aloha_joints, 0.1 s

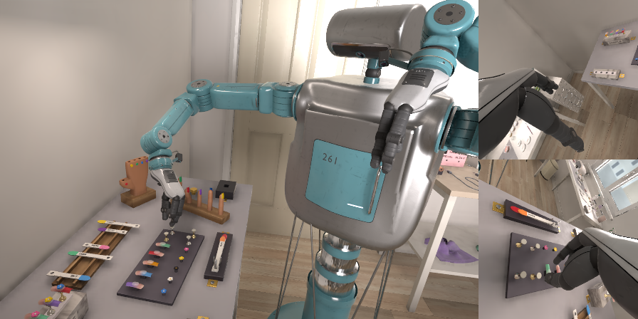R joints 87 76 -101 99 120 -46 -80, 450 -347 81, 18 -3 -98, 17 99 0, 12, tips 15 28 125, 15 65 125, 7 44 74. L joints 113 39 -61 130 86 -112 86, 385 139 393, 0 0 -100, -100 0 0, 96, tips 15 12 123, 21 -106 124, 4 -106 125. Torso joints 300. Base. Camera 900 227 532, -74 -57 -35, -63 77 7
[1.971, 0.679, -1.065, 2.265, 1.506, -1.956, 1.500, 1.00, 0.015, 0.012, 0.123, 0.021, -0.106, 0.124, 0.004, -0.106, 0.125, 1.525, 1.330, -1.766, 1.726, 2.100, -0.798, -1.400, 0.12, 0.015, 0.028, 0.125, 0.015, 0.065, 0.125, 0.007, 0.044, 0.074, 0.300, 0.000, 0.000, 0.000]

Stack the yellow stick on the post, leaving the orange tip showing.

[1.971, 0.679, -1.065, 2.265, 1.506, -1.956, 1.499, 1.00, 0.015, 0.012, 0.123, 0.021, -0.106, 0.124, 0.004, -0.106, 0.125, 1.516, 1.346, -1.753, 1.651, 2.115, -0.787, -1.326, 0.12, 0.015, 0.028, 0.125, 0.015, 0.065, 0.125, 0.007, 0.044, 0.074, 0.300, 0.000, 0.000, 0.000]
